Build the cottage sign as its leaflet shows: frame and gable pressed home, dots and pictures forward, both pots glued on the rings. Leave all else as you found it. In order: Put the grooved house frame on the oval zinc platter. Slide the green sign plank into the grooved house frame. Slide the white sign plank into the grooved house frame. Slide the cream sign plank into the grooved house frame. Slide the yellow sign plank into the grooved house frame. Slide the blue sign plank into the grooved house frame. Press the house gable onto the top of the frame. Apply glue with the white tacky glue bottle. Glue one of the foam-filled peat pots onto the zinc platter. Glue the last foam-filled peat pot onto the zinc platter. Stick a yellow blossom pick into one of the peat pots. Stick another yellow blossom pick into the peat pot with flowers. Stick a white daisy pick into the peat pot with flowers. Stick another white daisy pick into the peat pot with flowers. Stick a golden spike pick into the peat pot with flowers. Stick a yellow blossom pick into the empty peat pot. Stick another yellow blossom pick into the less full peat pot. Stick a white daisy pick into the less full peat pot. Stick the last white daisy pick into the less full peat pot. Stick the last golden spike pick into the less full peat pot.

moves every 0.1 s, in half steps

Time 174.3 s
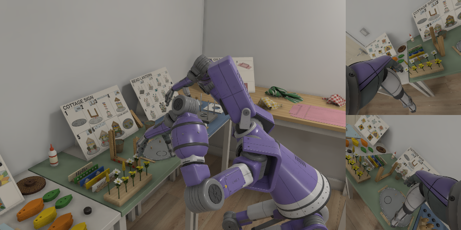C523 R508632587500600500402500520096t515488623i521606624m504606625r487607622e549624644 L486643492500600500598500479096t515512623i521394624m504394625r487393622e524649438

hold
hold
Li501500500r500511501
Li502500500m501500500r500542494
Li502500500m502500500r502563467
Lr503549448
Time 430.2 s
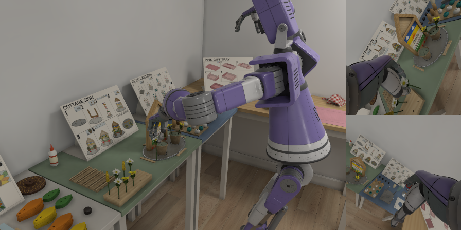C523 R601558670500600500414500552096t515488623i521606624m504606625r487607622e665569665 L485658553483597483551494414028t516475624i520432625m504432625r490460566e520590469

L586466555493528495500e481486530
L578474570493528493500e471494551
L571482581495528492500e465500570
L558492592495528494500e463502586
L545498600495528494500
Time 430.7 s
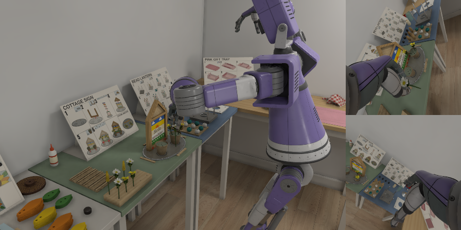C523 R601558670500600500414500552096t515488623i521606624m504606625r487607622e665569665 L505652573483597483526487404028t516475624i520432625m504432625r490460566e512589484

L529502604495526494500
L517510607495526492500
L503514608495526492500
L493516609497526492500
L485518608497526494500
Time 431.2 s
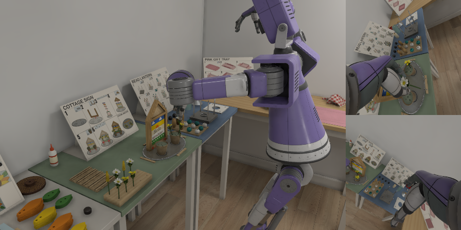C523 R601558670500600500414500552096t515488623i521606624m504606625r487607622e665569665 L509654602486597481501481402028t516475624i520432625m504432625r490460566e508591514

L477522607497526494500
L470524602497526494500
L466524602497526494500
L471520586499520494500
L477516567500516496500
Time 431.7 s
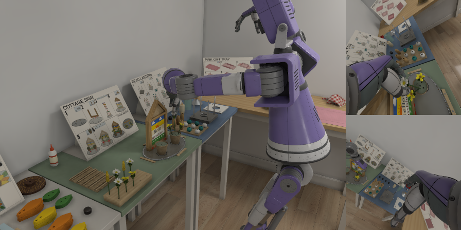C523 R601558670500600500414500552096t515488623i521606624m504606625r487607622e665569665 L502660629488598481477479405028t516475624i520432625m504432625r490460566e516597545

L486510536
hold
hold
hold
hold
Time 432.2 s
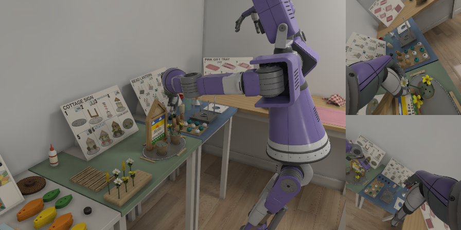C523 R601557670500600500414500552096t515488623i521606624m504606625r487607622e665569665 L500661634488598482473479406028t516475624i520432625m504432625r490460566e521598552

hold
hold
L502504502
L504506504
L505506506500502500500
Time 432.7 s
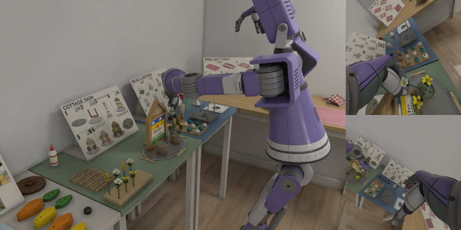C523 R601558670500600500414500552096t515488623i521606624m504606625r487607622e665569665 L501662634488598482473479406028t516475624i520432625m504432625r490460566e521598552

L505506506
L507508505
L504508504
L502508502
L502510500
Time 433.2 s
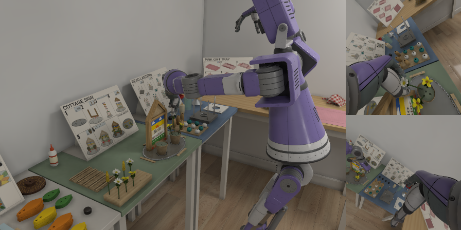C523 R601558670500600500414500552096t515488623i521606624m504606625r487607622e665569665 L502664635487598482472479406028t516475624i520432625m504432625r490460566e522599553

L502510498
L500508498
L500506498
L502508498
L500510496
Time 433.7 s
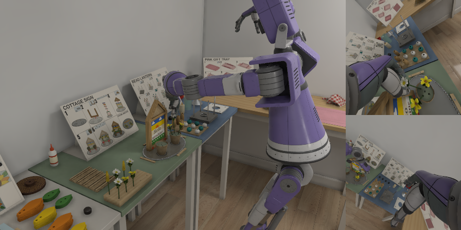C523 R601557670500600500414500552096t515488623i521606624m504606625r487607622e665569665 L502666635487598482472479406028t516475624i520432625m504432625r490460566e522600553

L500510498
L502510498
L502510498e498498500
L500510498
L500508498
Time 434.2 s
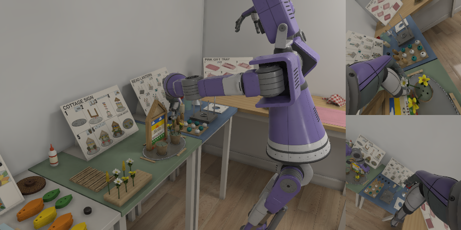C523 R601558670500600500414500552096t515488623i521606624m504606625r487607622e665569665 L502669634487598482472479406028t516475624i520432625m504432625r490460566e522601553

L502510498
L500508498
L500506500
L500502500
hold
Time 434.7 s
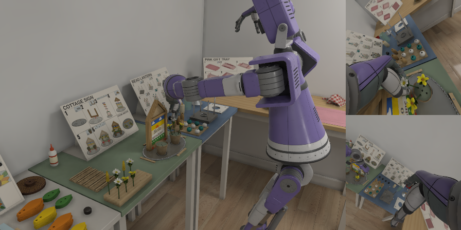C523 R601558670500600500414500552096t515488623i521606624m504606625r487607622e665569665 L502671633487598482472479406028t516475624i520432625m504432625r490460566e522602553

hold
Lt499499500i500501500m500501500
Lt499500500i500501500m500501500
Lt500501500i500499500m500499500
Lt500501500i500498500m500498500
Lt501501500i500497500m500498500
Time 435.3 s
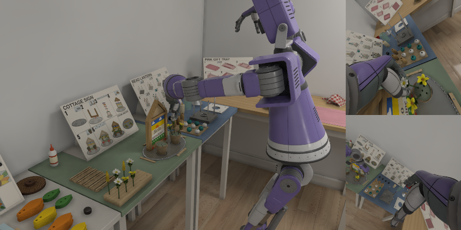C523 R601558670500600500414500552096t515488623i521606624m504606625r487607622e665569665 L502671633487598482472479406032t516477625i520430626m504430626r490460566e522602552

L502496500t500502500i500497500m500497500
L504478502t500505500i501495500m501495500
L508456501500498500500i502496500m502496500
L527446487502494500500i502497500m502497500
L543450465504490500500t499501500i502499500
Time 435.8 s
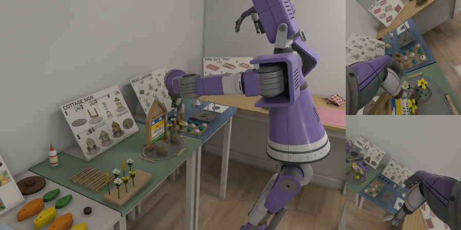C523 R601558671500600500414500552096t515488623i521606624m504606625r487607622e665569665 L507661632487598483475480405043t516482625i522424626m506425626r490460566e519598548

L532460436506488497500
L509470411506486497500e457474394
L485480397506486497500e464480385
L469488393506486497500e476490382
L459498396506486495500e488496389
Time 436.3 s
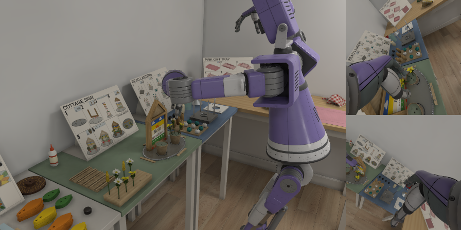C523 R601558670500600500414500552096t515488623i521606624m504606625r487607622e665569665 L505655607490599488487487402043t515482625i523424626m506424626r490460566e508592519

L453498398504488496500
L451500395504488498500
L453502396504488498500
L451502401504488498500
L449504401504486498500
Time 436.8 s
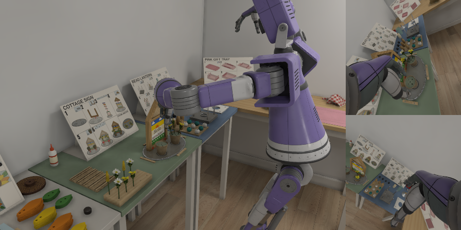C523 R601558670500600500414500552096t515488623i521606624m504606625r487607622e665569665 L492655579494599491499491400043t515482625i523424626m506424626r490460566e511592491

L445510401504486498500e524494421
L440514404506488497500e525494433
L436518408506488497500e524500445
L433522413504486498500
L433532417504486496500
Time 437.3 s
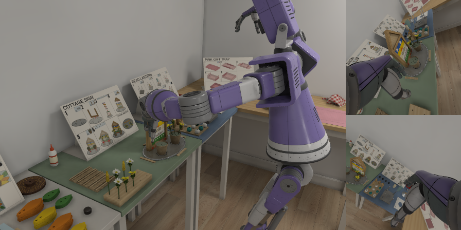C523 R601558670500600500414500552096t515488623i521606624m504606625r487607622e665569665 L476660554497600496511496401043t515482625i523424626m506424626r490460566e517592474

L427536419504486498500
L426540425504486498500
L424544430504486498500
L436540444504490500500
L449532457502492500500
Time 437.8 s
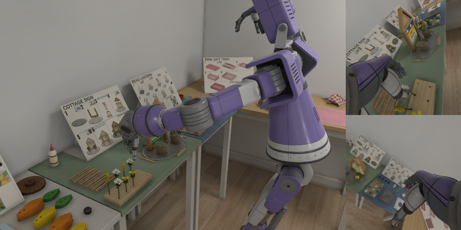C523 R601558670500600500414500552096t515488623i521606624m504606625r487607622e665569665 L457671536500600500522500403043t515482625i523424626m506424626r490460566e518598474

L474516479
L491506493500498500500
hold
hold
L500518500e497502506
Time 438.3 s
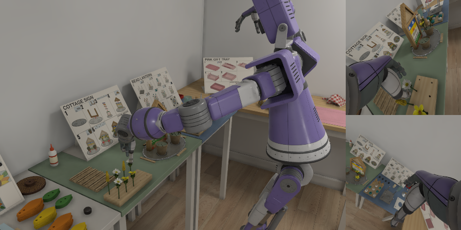C523 R601557670500600500414500552096t515488623i521606624m504606625r487607622e665569665 L455672534500600500524500403043t515482625i523424626m506424626r490460566e518600476

L498534500
L498526502
hold
hold
hold
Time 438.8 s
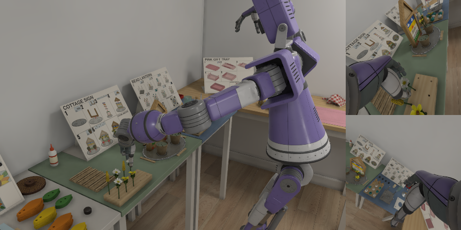C523 R601557670500600500414500552096t515488623i521606624m504606625r487607622e665569665 L454677534500600500524500403043t515482625i523424626m506424626r490460566e517602478

Lt501492500i498508500m498508500
hold
hold
Lt500497500m500503500
Lt501495500i499503500m500504499
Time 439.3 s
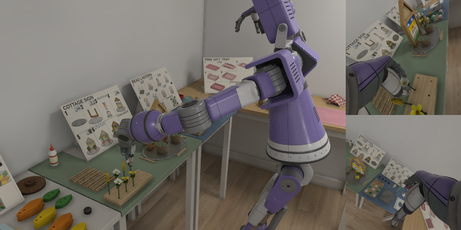C523 R601558670500600500414500552096t515488623i521606624m504606625r487607622e665569665 L454677534500600500524500403030t516477625i521431626m504431626r490460566e517602478

Lt501492499i499504499m500506498
Lt501490498i499505498m500507497
Lt501488497i499506498
Lt500487496
L500500500t500485495m501506497
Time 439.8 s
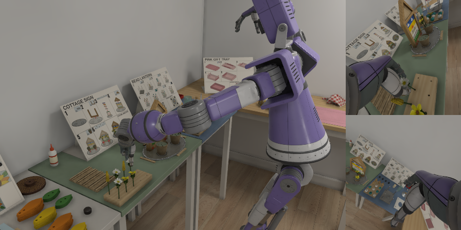C523 R601558670500600500414500552096t515488623i521606624m504606625r487607622e665569665 L454677534500600500524500403028t517475624i520432625m504433625r490460566e517602478

hold
hold
L500482500
L502464502
L512456517
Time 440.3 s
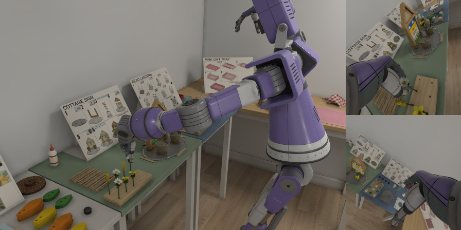C523 R601557670500600500414500552096t515488623i521606624m504606625r487607622e665569665 L455672535500600500524500403028t517475624i520432625m504432625r490460566e518600477

L524458534502500502500
L538458556506500501500
L550458573508500501500
L555464583508500501500e498480496
L559470586510500501500e494482505
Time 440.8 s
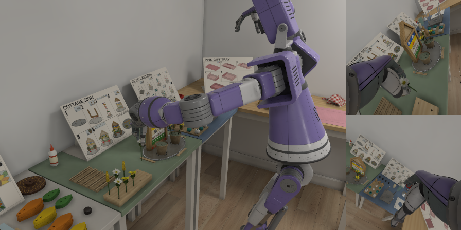C523 R601558670500600500414500552096t515488623i521606624m504606625r487607622e665569665 L467661553498600506524506403028t517475624i520432625m504432625r490460566e518594473

L561478586510500501500
L562482588508500501500
L562490588508498501500
L560494588510498501500
L562496590510500501500
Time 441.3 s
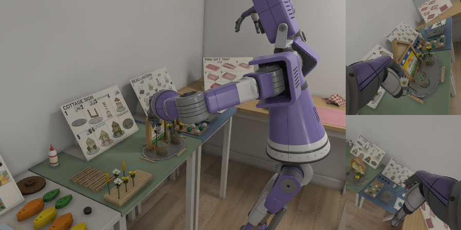C523 R601558670500600500414500552096t515488623i521606624m504606625r487607622e665569665 L483657578497599514525514404028t517475624i520432625m504432625r490460566e515594479

L564500590508500501500e483510548
L562500588508500501500
L560500588510500501500
L560506588510498501500
L559508586508498503500
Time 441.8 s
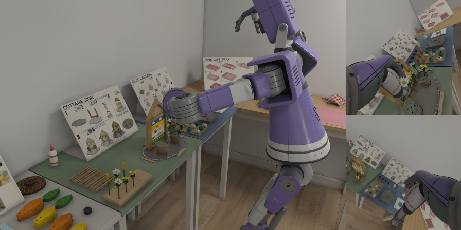C523 R601558670500600500414500552096t515488623i521606624m504606625r487607622e665569665 L500658602496597522525522406028t517475624i520432625m504432625r490460566e512601494

L550514573508500503500
L540520556508500501500
L523516532
hold
hold
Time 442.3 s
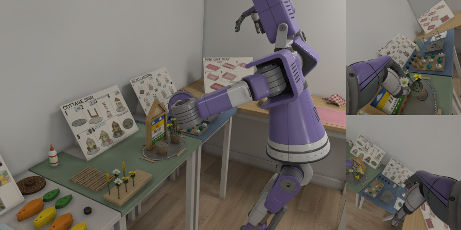C523 R601557670500600500414500552096t515488623i521606624m504606625r487607622e665569665 L507661613495596526525526407028t517475624i520432625m504432625r490460566e513609503

hold
L500500500
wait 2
L500504502
L500506504
L501508506
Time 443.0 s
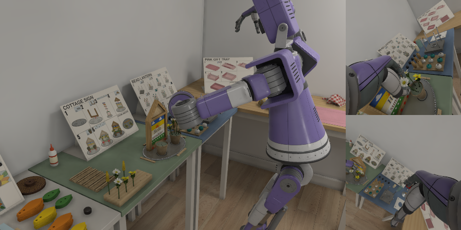C523 R601558670500600500414500552096t515488623i521606624m504606625r487607622e665569665 L507662613495596526525526407028t517475624i520432625m504432625r490460566e513610504

L501508506
L500506504
L500506504
L498508502
L498510502
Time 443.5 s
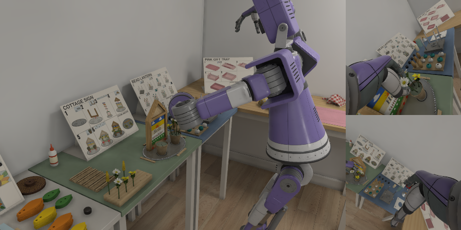C523 R601558670500600500414500552096t515488623i521606624m504606625r487607622e665569665 L507664614495596526525526407028t517475624i520432625m504432625r490460566e513611505

L500510502
L500508502e498500504
L500508502e498500504
L498508504e500504504
L500510504e502506504
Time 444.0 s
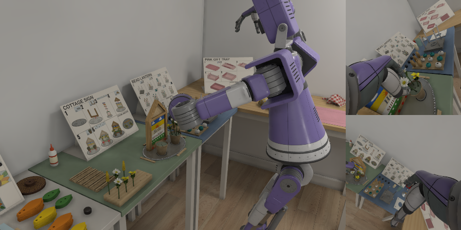C523 R601558670500600500414500552096t515488623i521606624m504606625r487607622e665569665 L507666615495596526525526407028t517475624i520432625m504432625r490460566e514612506

L500510502e502504504
L500510502e502504504
L498510502e502506504
L498510502e502506504
L498508502e502504504
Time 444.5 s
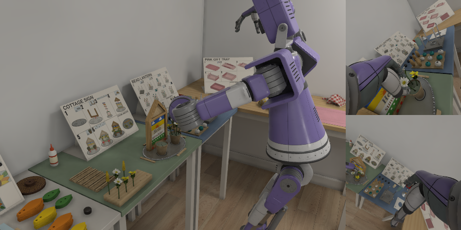C523 R601557670500600500414500552096t515488623i521606624m504606625r487607622e665569665 L507669616495596526525526407028t517475624i520432625m504432625r490460566e514613507

L500508502e502504504
L500510502e500506504
Le500504502
hold
hold
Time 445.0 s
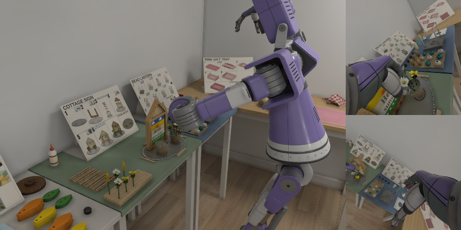C523 R601557670500600500414500552096t515488623i521606624m504606625r487607622e665569665 L507670616495596526525526407028t517475624i520432625m504432625r490460566e514614508

hold
Lt498499500i501501500m500501500
Lt499500500i500501500m500501500
Lt501500500i500499500m500499500
Lt501500500
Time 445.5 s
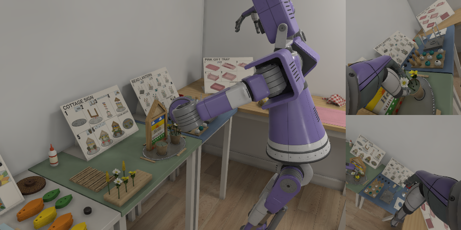C523 R601558670500600500414500552096t515488623i521606624m504606625r487607622e665569665 L507670616495596526525526407031t517477624i521431625m504431625r490460566e514614508

Lt501501500i499498500m500498500
L500498500t500502500i499497500m500498500
L502480496t500504500i500495500m500496500
L503462490t499504500i502496500m501496500
L501470492i503497500m502496500
